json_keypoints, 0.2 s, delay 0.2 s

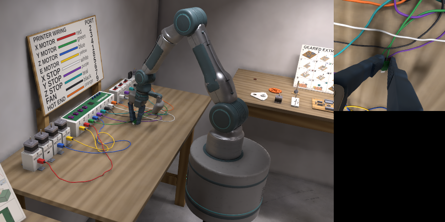R 496 -158 855, 12 0 -99, -99 4 -12, 14. Base. Camera -115 1342 1701, 26 -86 -43, -94 -33 7
{"arm": {"points": [481.1, -157.9, 974.0, 512.8, -159.2, 857.0, 479.1, -157.7, 852.8]}, "base": [0.0, 0.0, 0.000]}

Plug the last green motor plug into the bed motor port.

{"arm": {"points": [515.6, -130.5, 975.1, 512.0, -130.5, 854.4, 484.4, -129.3, 858.4]}, "base": [0.1, 0.0, 0.000]}
